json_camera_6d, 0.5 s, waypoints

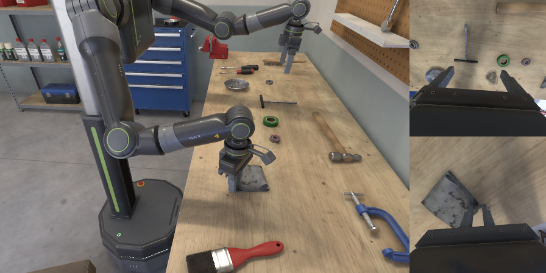R 86 137 716, 2 82 58, -56 49 -67, 21. L 325 -291 1020, -9 81 58, -10 57 -82, 110. Camera 543, 0 -82 -57
{"right": {"position": [0.086, 0.137, 0.716], "rotation": [0.827, 0.312, -0.467, -0.561, 0.487, -0.669], "gripper": 0.021}, "left": {"position": [0.325, -0.291, 1.020], "rotation": [0.991, 0.131, -0.036, -0.104, 0.568, -0.816], "gripper": 0.110}}

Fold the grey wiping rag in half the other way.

{"right": {"position": [0.079, 0.125, 0.699], "rotation": [0.827, 0.312, -0.468, -0.562, 0.483, -0.671], "gripper": 0.044}, "left": {"position": [0.325, -0.291, 1.020], "rotation": [0.991, 0.131, -0.036, -0.105, 0.568, -0.816], "gripper": 0.110}}
